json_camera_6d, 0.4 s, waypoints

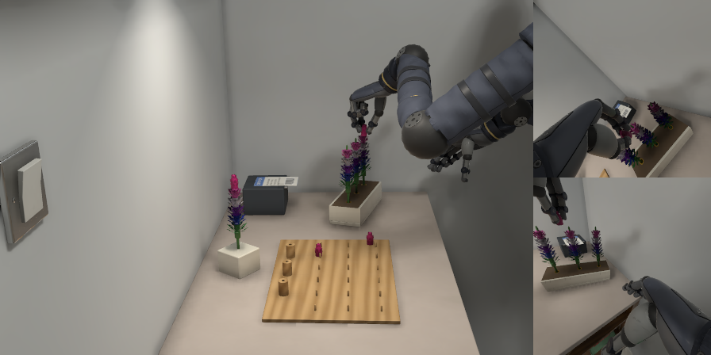R 466 -15 1786, -41 91 6, -49 -27 83, 96, tips 15 -12 123, 21 106 124, 4 106 125, -13 107 122, -28 104 102. L 246 -125 1736, -8 92 39, 77 30 -56, 6, tips 16 -37 124, 24 -58 125, 6 -58 125, -10 -43 56, -22 -42 51. Camera 652, -5 -95 -30
{"right": {"position": [0.466, -0.015, 1.786], "rotation": [-0.770, -0.313, -0.556, -0.489, -0.270, 0.830], "gripper": 0.096, "thumb": [0.015, -0.012, 0.123], "index": [0.021, 0.106, 0.124], "middle": [0.004, 0.106, 0.125], "ring": [-0.013, 0.107, 0.122], "little": [-0.028, 0.104, 0.102]}, "left": {"position": [0.246, -0.125, 1.736], "rotation": [0.628, -0.257, 0.734, 0.774, 0.302, -0.556], "gripper": 0.006, "thumb": [0.016, -0.037, 0.124], "index": [0.024, -0.058, 0.125], "middle": [0.006, -0.058, 0.125], "ring": [-0.010, -0.043, 0.056], "little": [-0.022, -0.042, 0.051]}}

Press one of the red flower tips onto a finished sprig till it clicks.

{"right": {"position": [0.466, -0.015, 1.786], "rotation": [-0.771, -0.313, -0.554, -0.487, -0.270, 0.830], "gripper": 0.096, "thumb": [0.015, -0.012, 0.123], "index": [0.021, 0.106, 0.124], "middle": [0.004, 0.106, 0.125], "ring": [-0.013, 0.107, 0.122], "little": [-0.028, 0.104, 0.102]}, "left": {"position": [0.243, -0.147, 1.808], "rotation": [0.752, -0.230, 0.618, 0.656, 0.353, -0.667], "gripper": 0.000, "thumb": [0.017, -0.056, 0.117], "index": [0.022, -0.050, 0.122], "middle": [0.005, -0.049, 0.121], "ring": [-0.010, -0.043, 0.056], "little": [-0.021, -0.042, 0.051]}}
